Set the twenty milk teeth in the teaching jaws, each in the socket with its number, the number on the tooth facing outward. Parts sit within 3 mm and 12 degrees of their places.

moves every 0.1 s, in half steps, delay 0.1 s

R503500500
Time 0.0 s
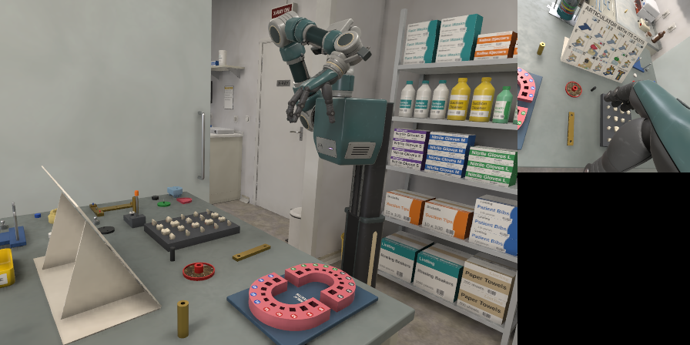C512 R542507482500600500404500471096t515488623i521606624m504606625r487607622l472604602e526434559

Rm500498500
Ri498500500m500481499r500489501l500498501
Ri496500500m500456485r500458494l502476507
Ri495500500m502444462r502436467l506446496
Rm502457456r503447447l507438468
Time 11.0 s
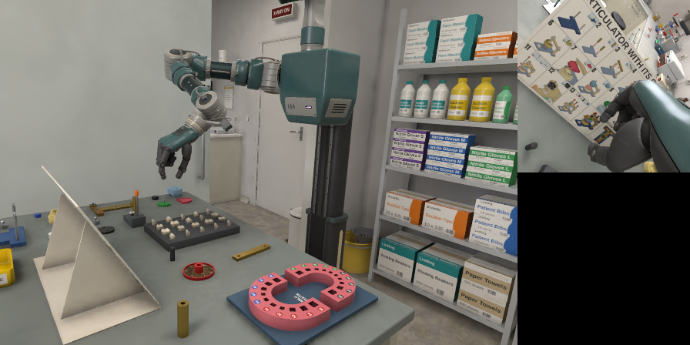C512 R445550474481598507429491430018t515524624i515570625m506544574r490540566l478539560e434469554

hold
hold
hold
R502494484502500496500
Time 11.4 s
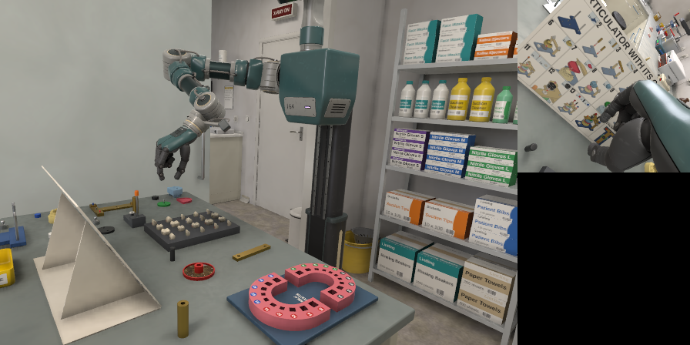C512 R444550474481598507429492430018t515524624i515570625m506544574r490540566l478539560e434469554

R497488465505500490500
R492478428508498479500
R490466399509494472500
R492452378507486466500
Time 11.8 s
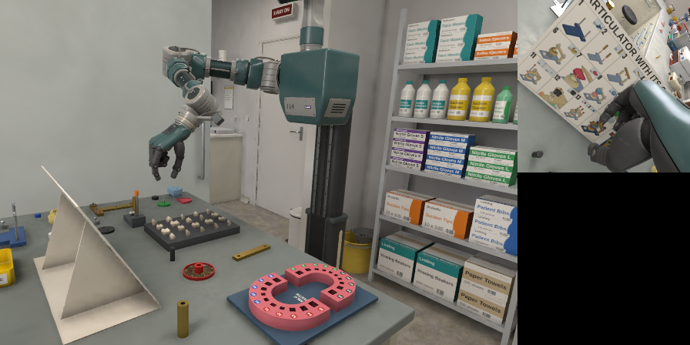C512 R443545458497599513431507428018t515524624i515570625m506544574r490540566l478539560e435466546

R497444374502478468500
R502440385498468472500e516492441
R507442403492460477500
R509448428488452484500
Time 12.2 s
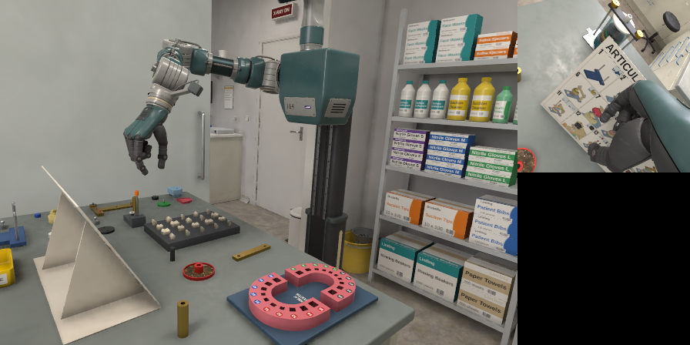C512 R443535437513598513449517416018t515524624i515570625m506544574r490540566l478539560e438464533

R513460452485446490500
R514468474483444491500
R510478488483444494500
R508486500482444495500
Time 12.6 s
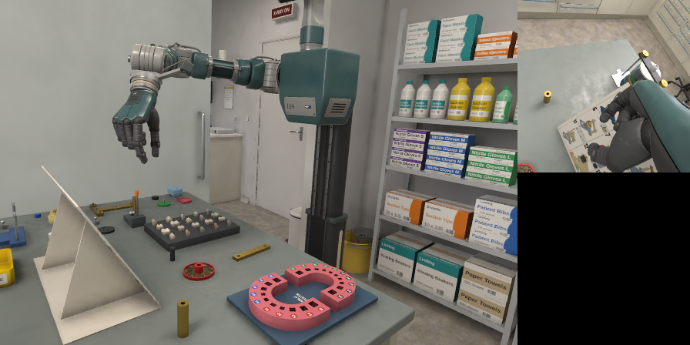C512 R445528429516598508486510401018t515524624i515570625m506544574r490540566l478539560e437470532

R510494510480442497500e492542515
R508502523483442497500
R505508531483442497500
R504518540483440497500
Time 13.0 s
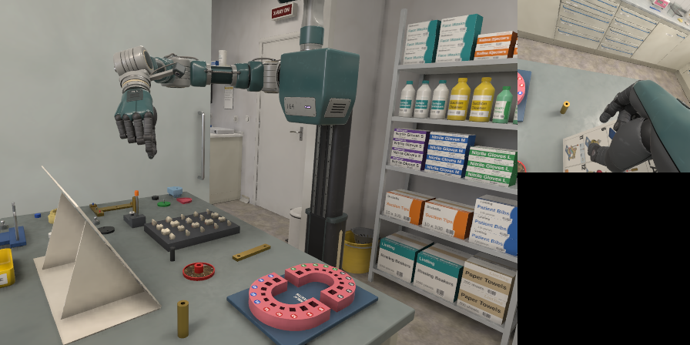C512 R446529434517598502532496405018t515524624i515570625m506544574r490540566l478539560e436479536

R500524547483436497500
R497534555483434497500
R494542563482432498500
R491554575482428498500e507542507
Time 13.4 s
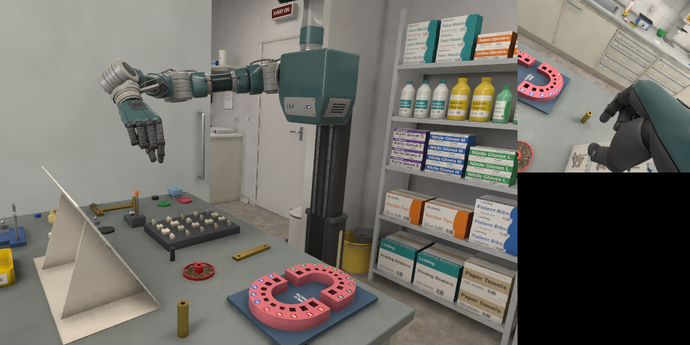C512 R445535444520598499567485427018t515524624i515570625m506544574r490540566l478539560e437491539

R488564583482426498500e507534502
R482574589482426498500
R480582593483428499500
R477590598482430501500
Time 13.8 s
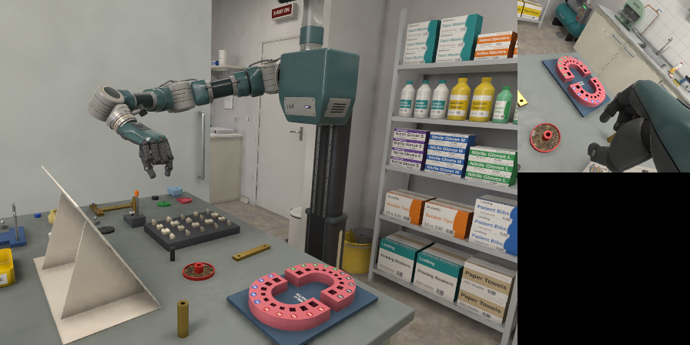C512 R441552465523597496595476479018t515524624i515570625m506544574r490540566l478539560e438498541

R474596601482432501500
R471598601482434501500e510528505
R470598600482438501500e508524503
R470594594482444501500e508526503
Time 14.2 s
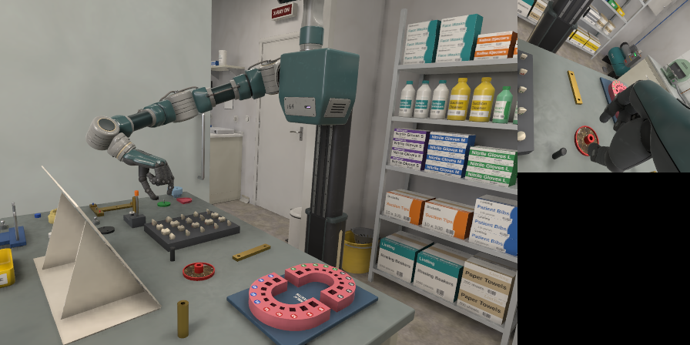C512 R435572486527596493593476526018t515524624i515570625m506544574r490540566l478539560e440505544

R472588584483452499500e511526500
R480568563487464501500
R487546542490476501500
R492528527493484501500
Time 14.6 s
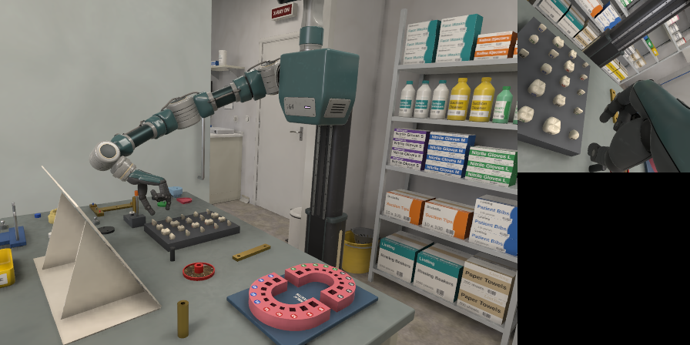C512 R431585498530595490584479549018t515524624i515570625m506544574r490540566l478539560e441510545

R497518520497488500500
R501508510
R503502503
hold
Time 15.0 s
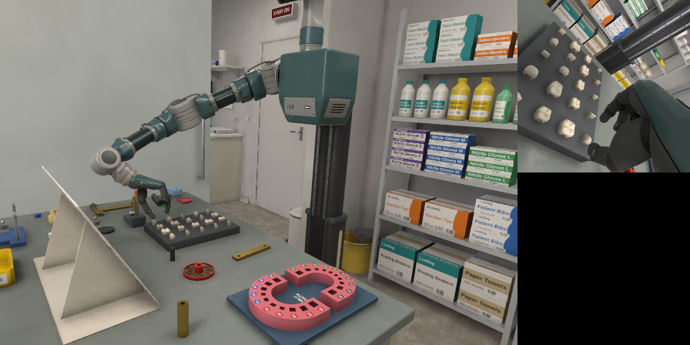C512 R430587500530595491582479553018t515524624i515570625m506544574r490540566l478539560e442510545

hold
R504492499499500501500t501497500i500503500
R506486503500500503500t501494500i500506500
R512490524503498509500
R524500552504494516500t500496500
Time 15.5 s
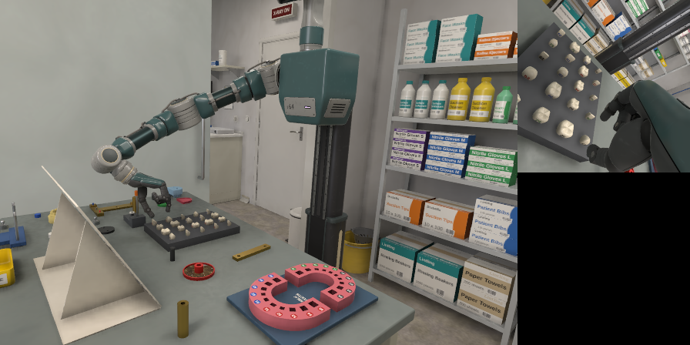C512 R430585502528596491582481553025t515519624i515575625m506544574r490540566l478539560e441509549

R534518583506490527500
R539530597507486534500e494480605
R531532583507486534500
R521524554505488528500
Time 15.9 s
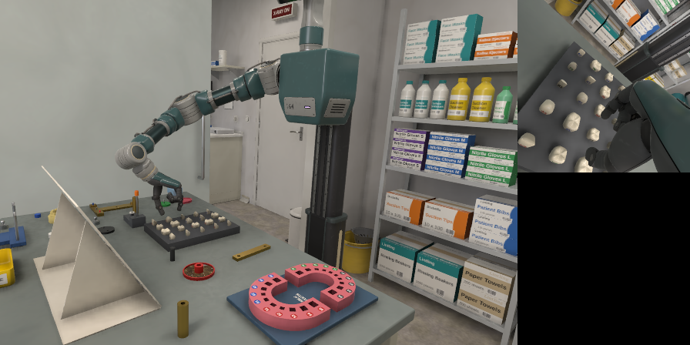C512 R436591520507600498580496560027t515518624i515576625m506544574r490540566l478539560e439506569

R511522523504494516500
R505522506503498506500
R501516499
hold
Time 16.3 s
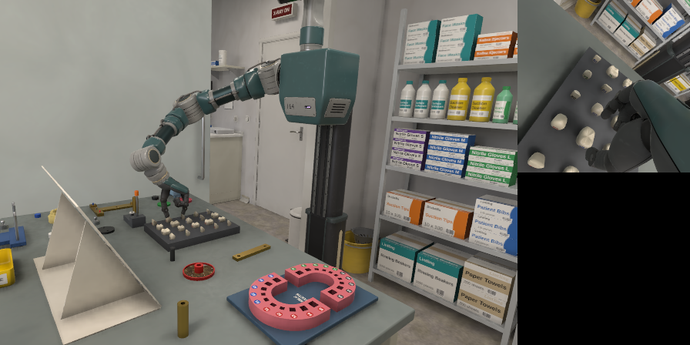C512 R437595523500600500578500562027t515518624i515576625m506544574r490540566l478539560e440507571

hold
hold
R503500500
R504506499
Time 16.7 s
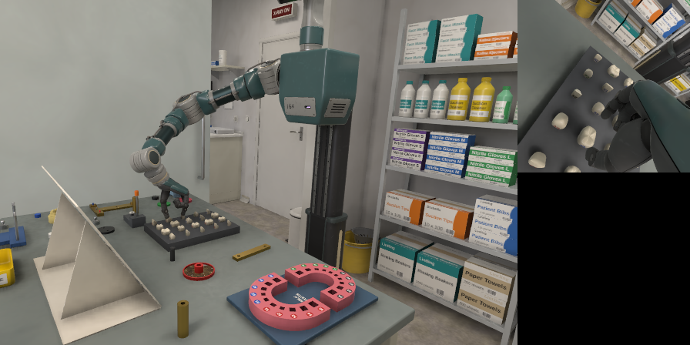C512 R437595523500600500578500562027t515518624i515576625m506544574r490540566l478539560e440507571

R504510499501498499500
R504512499
R501510499
R503510500
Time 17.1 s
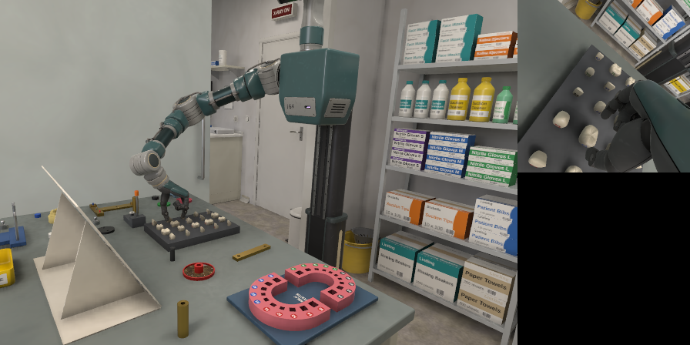C512 R437598523500600500578499563027t515518624i515576625m506544574r490540566l478539560e440508569

R503510500
R504510499
R503510497
R503510500
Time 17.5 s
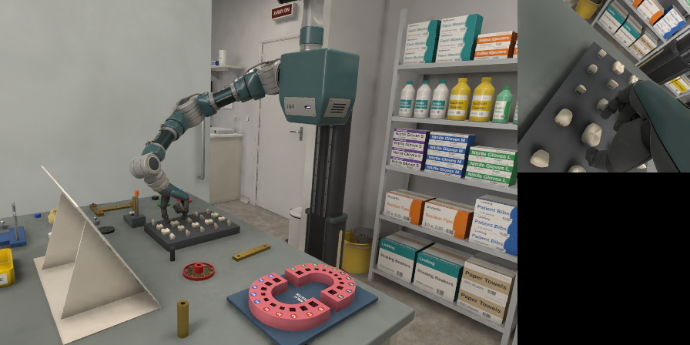C512 R437600523500600500578500563027t515518624i515576625m506544574r490540566l478539560e441509568

R501512501
R503512500
R503510500
R503510500
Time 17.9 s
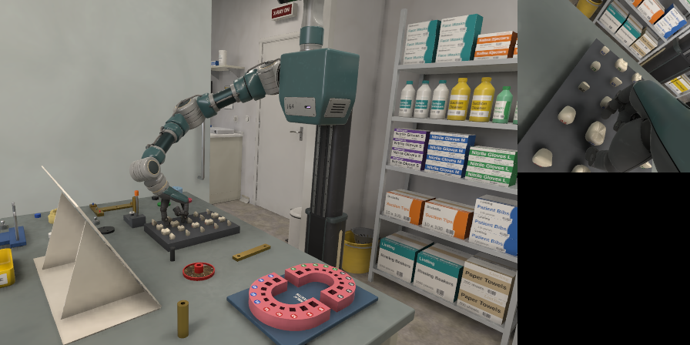C512 R437603523500600500578499563027t515518624i515576625m506544574r490540566l478539560e441511568

R503510500
R503498500
hold
hold
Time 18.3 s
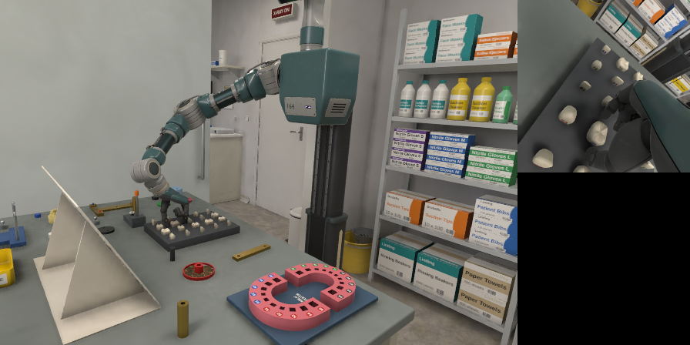C512 R437603523500600500578499563027t515517624i515576625m506544574r490540566l478539560e441511568

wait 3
Rt500501500
Rt500507500i500495500
R501500499t500512500i500489500
Rt500512500i500489500
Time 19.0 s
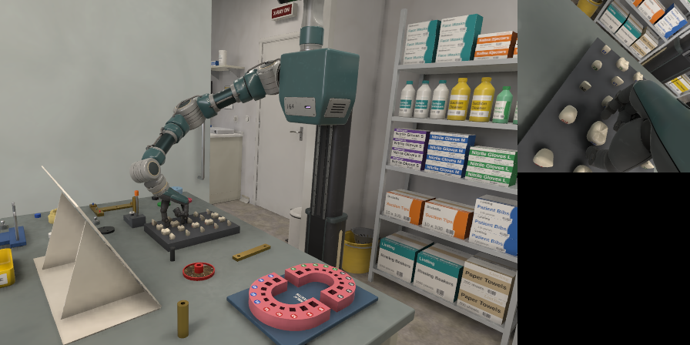C512 R437603523500600500578500563020t515523624i515572625m506544574r490540566l478539560e441511568

Rt500501500i500498500
Rt500504499i500496499m500500499r500500499l501500499
Rt500507498i501493498m500500497r500500497l501500497
R504490499
R504476499t501508498i501493498m500500497r500500497
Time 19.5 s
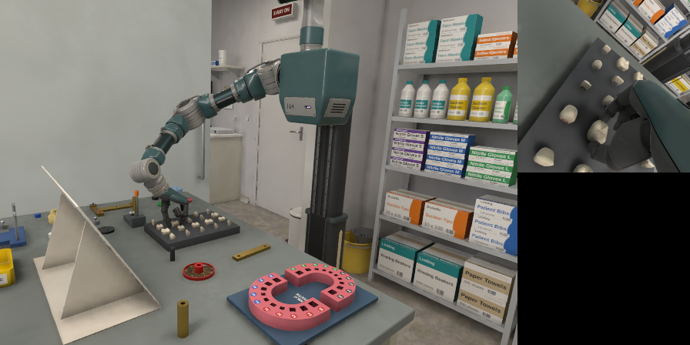C512 R437603523500600500578499563013t515527624i515568625m506544572r490540564l479539557e441511568

R503454500i501493499m500500497r500500497l501501497
R504434502m500500497
R522430479500518500500m500500497r500500497
R553442445500544500500m500500497r500500497l500500498
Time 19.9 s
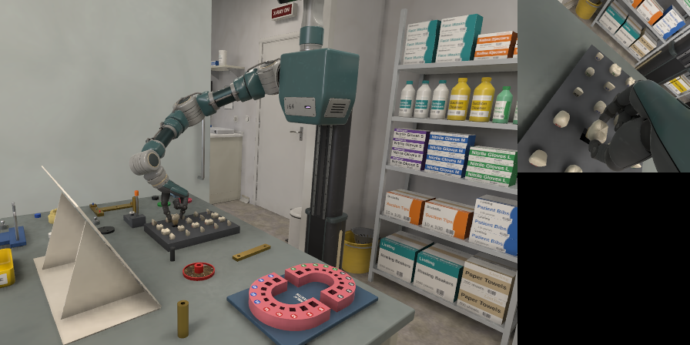C512 R438591521500600500580500560013t515528624i516568625m506544568r490540561l479540555e440506572

R579460415500560500500e499502487
R592474400501564499500m500500497r500501497l500500498
R597482395501562499500
R599486398500558500500m500500497l500501499
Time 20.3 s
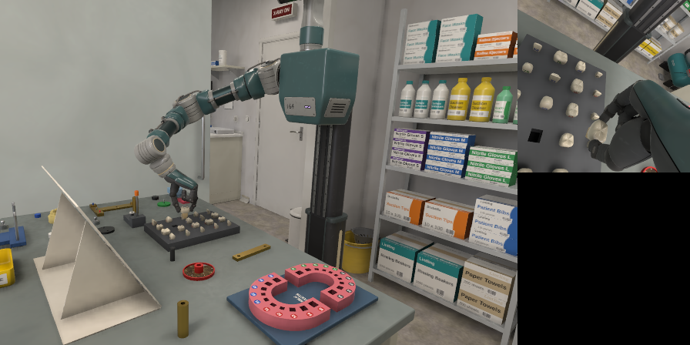C512 R452585505500600501597500525013t515528624i516568625m506544566r490540558l479540553e440508567

R601488400499556499500e507522466
R599488398499554499500m500501498r500501499l500501499
R601490397499552499500
R601492397499550499500
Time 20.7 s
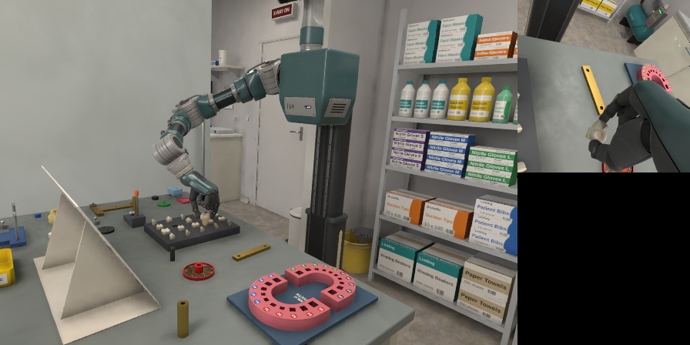C512 R475582481500600501598500482013t515528624i516568625m506545563r490542557l478541551e442513559

R602494398497548500500r499501499l500501499e516524438
R602494398499548501500
R602496398500546500500
R601498400499546499500
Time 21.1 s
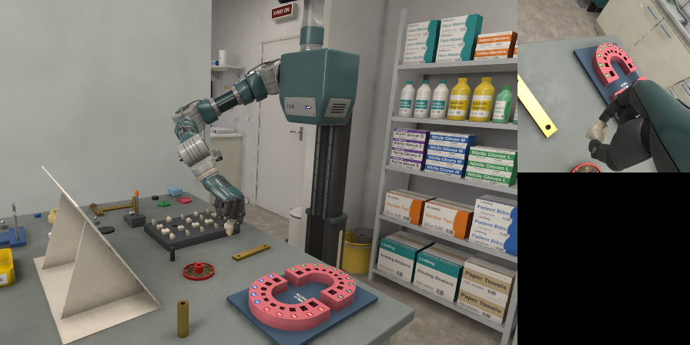C512 R492581462500600501588501453013t515528624i516568625m506545563r490542556l478542551e446518544

R598502403497544500500
R598504405499544501500
R589508414499538501500
R571514430499530501500
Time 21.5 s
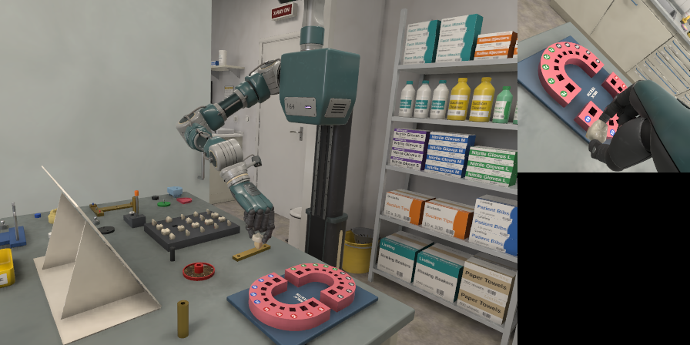C512 R512582442500600501570501429013t515528624i516568625m506545563r490542556l478542550e456525527

R547522456499518501500
R520526481
R506522497
hold
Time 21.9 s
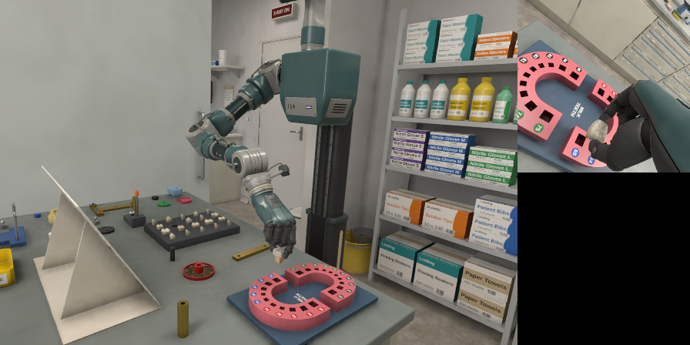C512 R520586434500600501562501421013t515528624i516568625m506545563r490542556l478542550e462529522

hold
hold
hold
hold
hold
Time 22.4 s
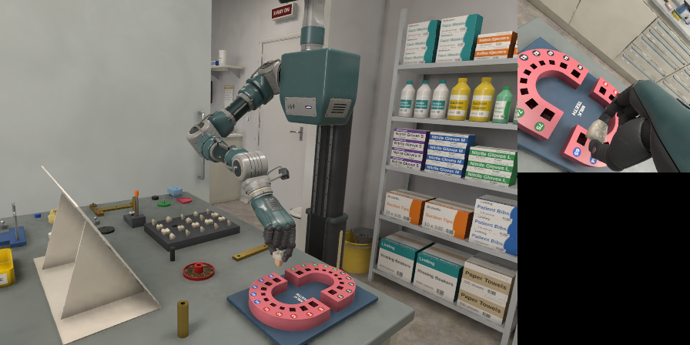C512 R520587434500600500562500421013t515528624i516568625m506545563r490542556l478542550e462529523

R501502501
hold
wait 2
R502510496
R499522493
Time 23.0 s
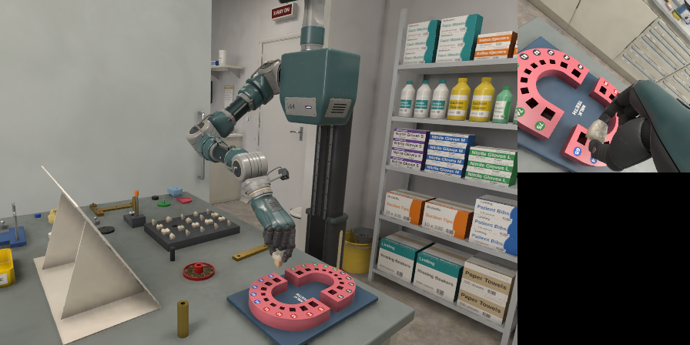C512 R519587434500600500562500421013t515528624i516568625m506545563r490542556l478542550e463529523

R499532493
R500536494e509506495
R501536499
R501532499499502501500
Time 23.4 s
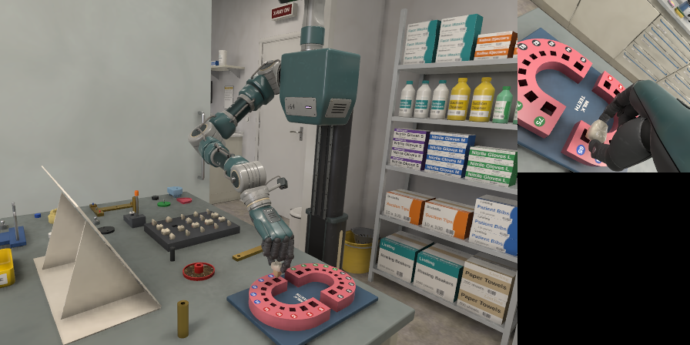C512 R519595433500600501562501422013t515528624i516568625m506545563r490542556l478542550e465531522

R501528501t501506499i500492498r500501500
R501522501
R501514501
R503510500
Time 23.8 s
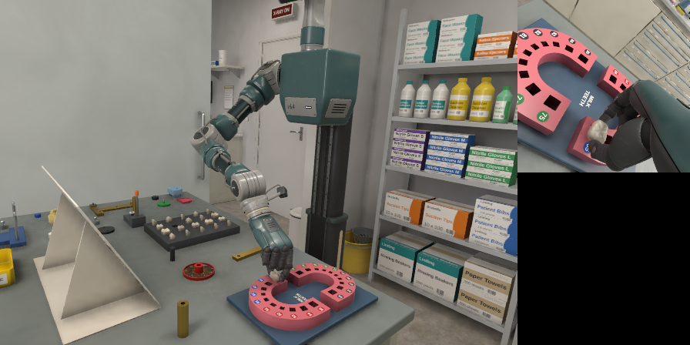C512 R519599433499600500562501421014t516527624i515567625m506545563r490543556l478542550e466532522

hold
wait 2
Rt500505499i501494499
R501498501t500502500i500498500
Rt500499500i500501500
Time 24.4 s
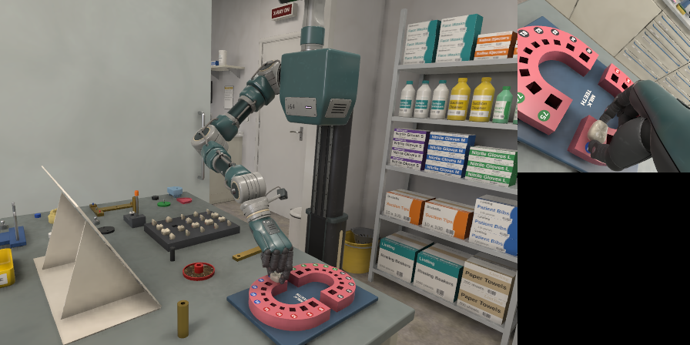C512 R519600433499600500561501421014t516527624i515568625m506545563r490543556l478542550e467533522

Rt500499500i500501500
R503496500t500498500i500502500
R503492500t500497500i500502500
R503478500t500497500i500503500
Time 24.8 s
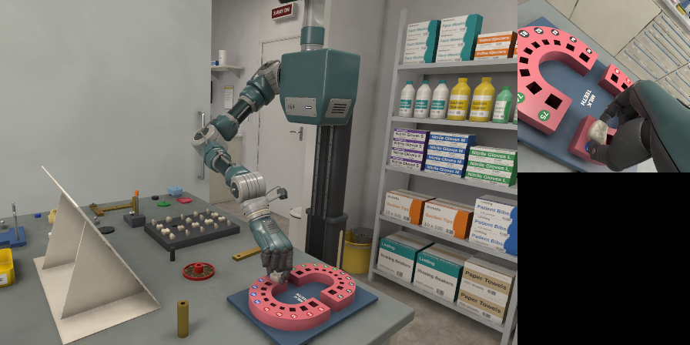C512 R519599433499600500561501421017t516525624i515570625m506545563r490543556l478542550e466532522

R497462506500498500500t500496500m500499504r500499502l500499501
R475446523500486500500m500498507r500498506l501498505
R449440548500474500500m500499509r500499504l500498504
R421454571500464500500r500497504l501498506
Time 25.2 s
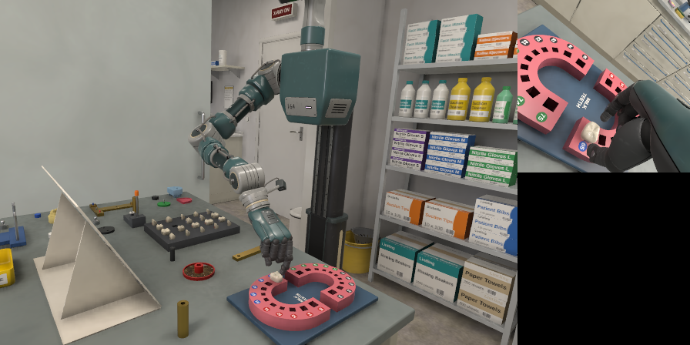C512 R514589438499600500568500427021t515521624i515572625m506543569r490541560l478540554e459527526

R404478588500458500500m500500502r500498504
R394494594500456500500m500500502l501499504
R392500596500454500500m500500502
R392504596501452501500r500500502
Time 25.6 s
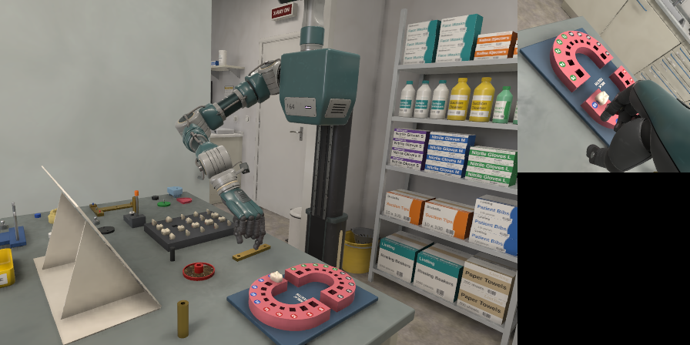C512 R495586454499600499585500447021t515521624i515573625m506543572r490539564l479539558e447520542

R392506596501452501500m500501502e473472561
R392508596503452500500r500501501e477470554
R390508596501450499500r500501501l500500501e482474545
R390508596500448500500e485476536
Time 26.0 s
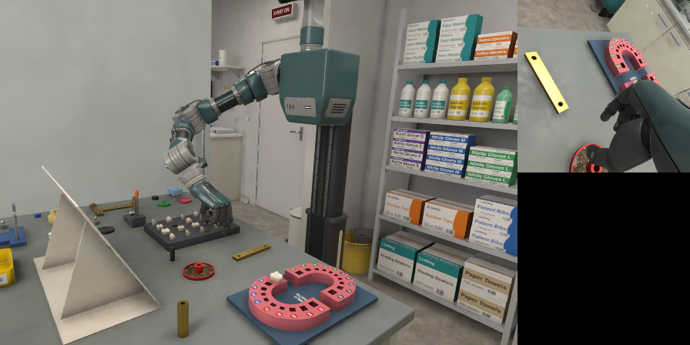C512 R472588474499600499598500479022t515521624i515573625m506544574r490540565l479539559e443514554

R390508596501446501500e488476528
R391508597501444501500e490478518
R390508596501440501500e490476512
R391510594501436501500
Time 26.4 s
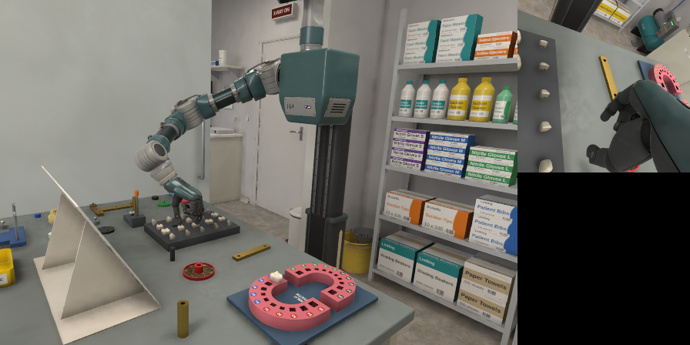C512 R449589494500600499599500517022t515521624i515573625m506544574r490540566l479539560e440509560

R394510592501436501500
R413512579503442500500
R433516560504454502500
R464522534503472503500
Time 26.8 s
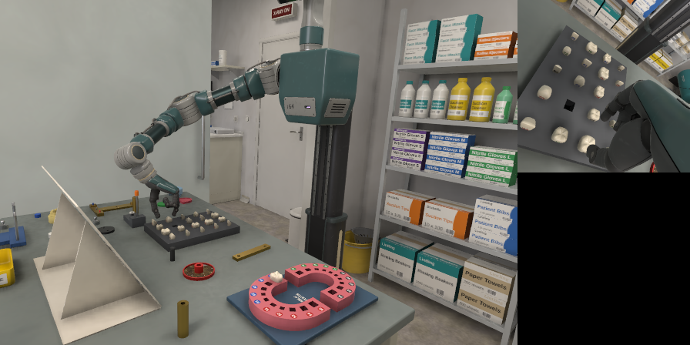C512 R428592513501600499581500559022t515521624i515573625m506544574r490540566l479539560e439507561

R488526511
R501518501
R503506500
hold
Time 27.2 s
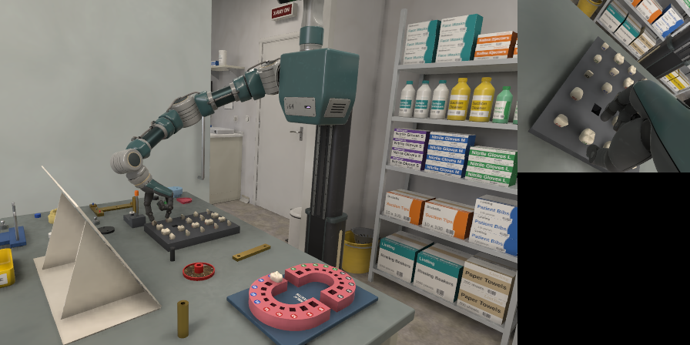C512 R426595515500600500578500563022t515521624i515573625m506544574r490540566l479539560e440508559

R503498500500500500500
R503498500
R503502500
R504514499
R506526497
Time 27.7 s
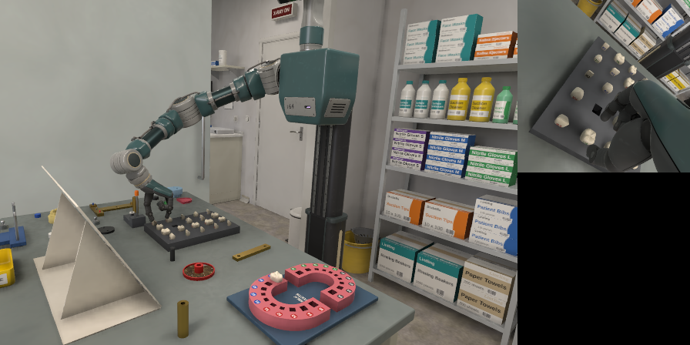C512 R426596515500600500578500563022t515521624i515573625m506544574r490540566l479539560e440509559

R506530497e505512479
R504528499
R501520499501500501500
R503514500
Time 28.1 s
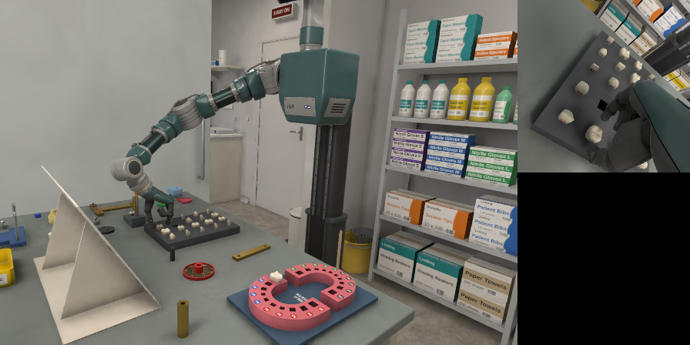C512 R426602514500600500578499563022t515521624i515573625m506544574r490540566l479539560e441511555

R503506500
hold
hold
Rt499505500
Rt500511500
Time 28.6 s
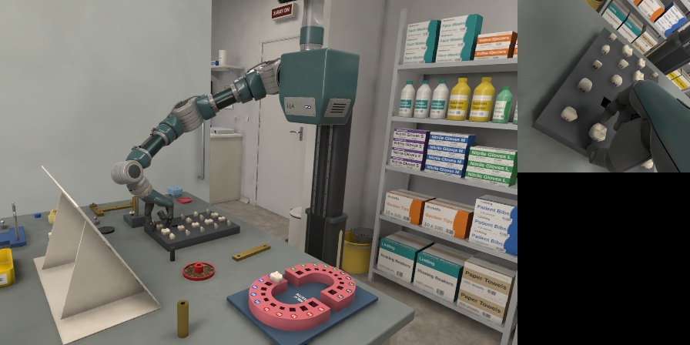C512 R426603514500600501578499563021t515522624i515572625m506544574r490540566l479539560e441512555

Rt500512500
Rt500506500i500499500
Rt500502499i501493499m500500499r500500499l500501499
Rt501505498i502488498m500500497r500500497l501500497
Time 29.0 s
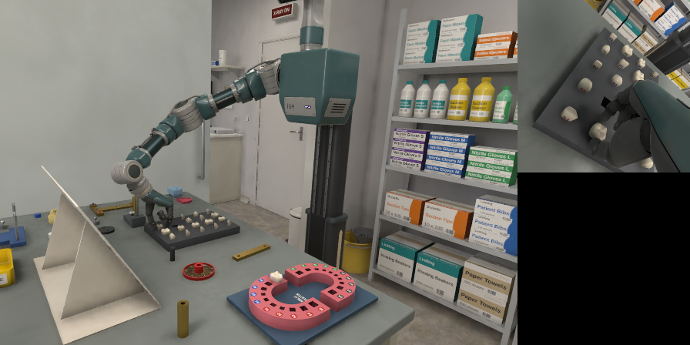C512 R426603514500600501578500563012t515531624i515571625m506544574r490540566l478539560e441512555

R504494502
R503480500m500500497r500500497l501501497
R503458500t500505499m500500497r500500497l501501497
R504438499m500500497
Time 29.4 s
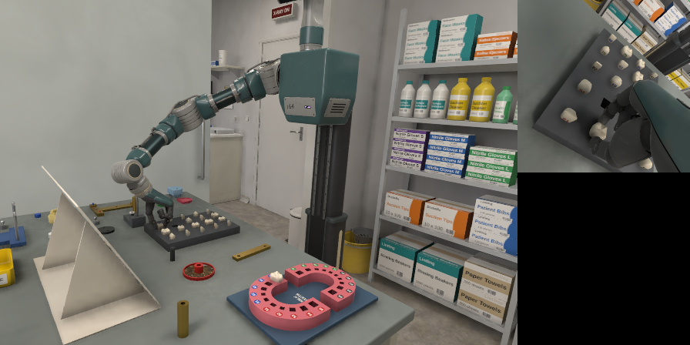C512 R426599515500600501578500563007t516532624i516564624m507544570r490540562l479540556e440510557

R520432489500512500500i500495500m500500497r500500497l500500498
R552440470500536500500i500495499m500500497r500500497l500500498
R585456453501554499500t501506499i500494499m500500497l500500498e498492524
R606470441500560497500i501493498m500500497r500501497l500501498e502502520
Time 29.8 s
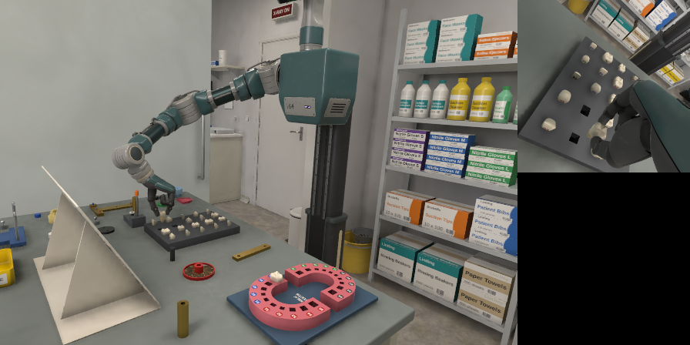C512 R432588511500600501587500549007t515532624i516564625m507544567r490540559l479540554e439506563

R615478433499560499500t501507498m500500497l500501498e504510516
R620484431499558499500e507516510
R621488433499556499500m500501498r500501499l500501499
R622490432499554499500
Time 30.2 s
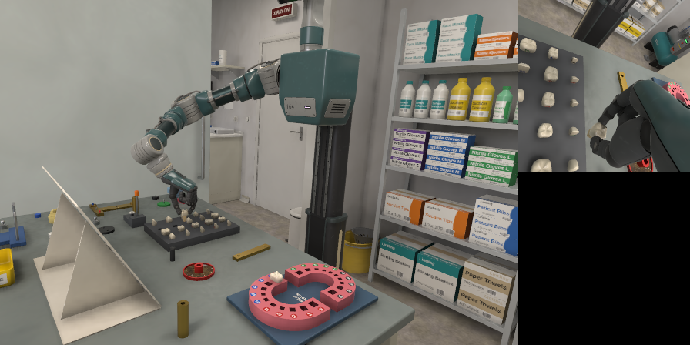C512 R458584495500600500600500505006t515533624i516564625m507544563r490541557l478541551e440508565

R622492432499552499500
R622492432499550499500r499502499
R619494434499548499500e509522472
R614496437499546499500
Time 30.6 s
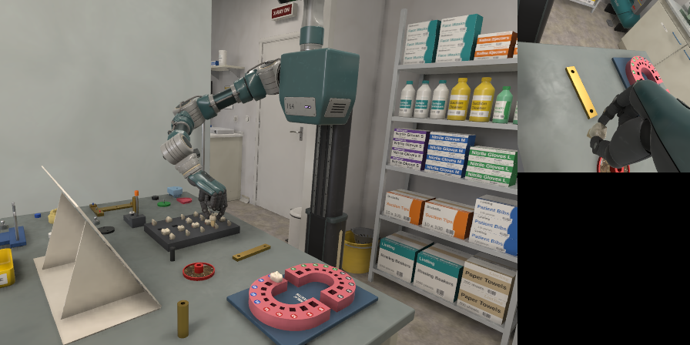C512 R480582483500600500596500474007t515533624i516564625m507545563r490542556l478542551e442514562

R608498440499542499500
R604498444499540499500
R598498446500538500500
R594498448500536500500
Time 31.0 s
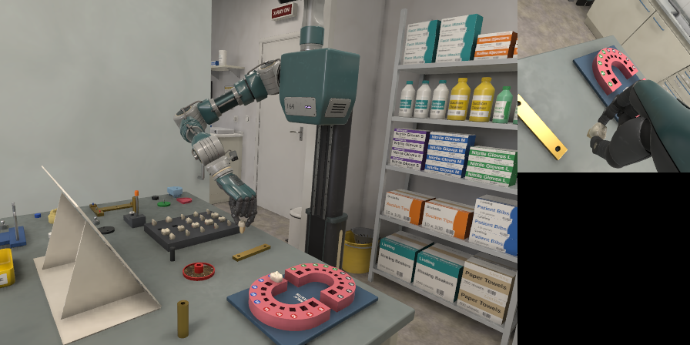C512 R503582469500600501583500444007t515533624i516564625m507545563r490543556l478542551e446520552

R594500448500536500500
R596500448499538499500
R602502445497542500500
R609506441499546501500
